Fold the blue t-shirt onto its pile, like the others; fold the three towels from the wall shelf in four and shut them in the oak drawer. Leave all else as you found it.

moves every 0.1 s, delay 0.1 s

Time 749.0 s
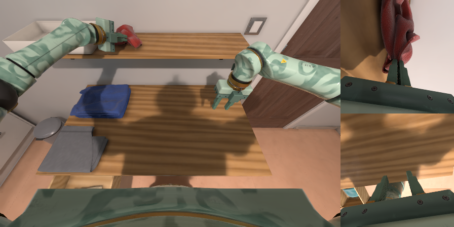C554 R553605330491600500600509502045e616550287 L447567409547541578521409536003e398550298 E500554

L507475491494500504500
L507476491494500503500
L504485494
L502495498499500501500
hold
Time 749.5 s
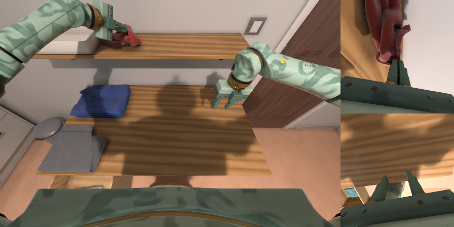C554 R553605330491600500600509502045e616550287 L450556405544549575525413543002e397542299 E500554

hold
hold
hold
hold
hold
hold
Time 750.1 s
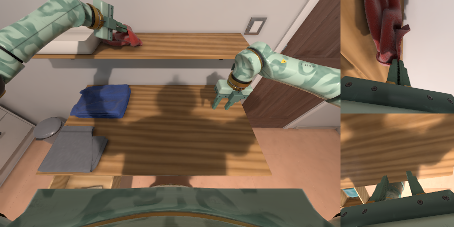C554 R553605330491600500600509502045e616550287 L450556405544550575525413543002e398542299 E500554

hold
L508490496496500500500
L516480493493499499500
L519475491492498499500
L519476490491498499500e512476507
L519477491491498499500
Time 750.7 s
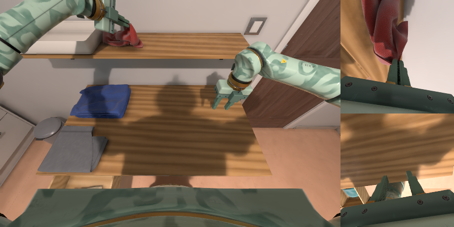C554 R553605330491600500600509502045e616550287 L456550403544555571523417550002e401537301 E500554

L518477491492498499500
L519477491491498499500
L519477490491497499500
L520481482490497499500
L520487474489497499500
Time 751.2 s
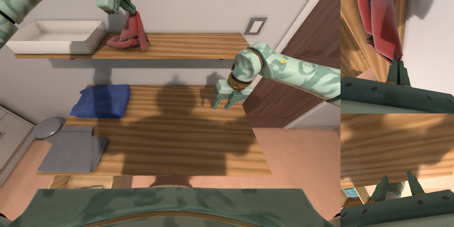C554 R553605330491600500600509502045e616550287 L466537398542565563519426564002e409525304 E500554

L519489470488497499500
L520490469488497498500
L521490469488497498500
L521490470487497499500e509481497
L520489470487497499500e510480497
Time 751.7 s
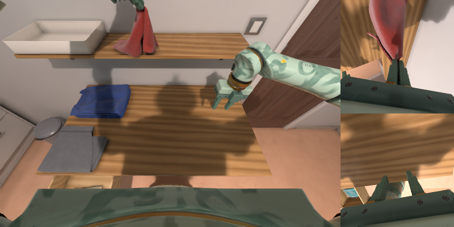C554 R553605330491600500600509502045e616550287 L477531383541576551513440579002e412516303 E500554

L519491469488497498500e508485498
L514501469490496499500e499492496
L508513470491495500500e493497496
L505518470491495499500e489498495
L505518469491496499500
